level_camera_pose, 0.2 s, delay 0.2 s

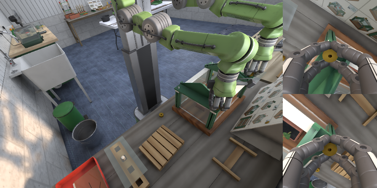R 242 458 362, 0 100 0, -19 0 -98, 0, tips 19 -6 147, 18 8 147, -18 7 147, -18 -8 147. L 481 460 548, 0 100 1, -34 0 -94, 0, tips 19 7 146, 18 -6 146, -18 -6 146, -18 6 146. Base. Camera 661, -11 68 73, 99 17 0
R561615341500600500481500402000t500500500i500500500m500500500r500500500 L620615387500600501466500406000t500500500i500500500m500500500r500500500 B500500500

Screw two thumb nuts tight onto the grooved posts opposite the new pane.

R560615341500600500444500417000t500510495i500487493m500488493r500515493 L620615387500600500432500426000t500491496i500512494m500511494r500489494
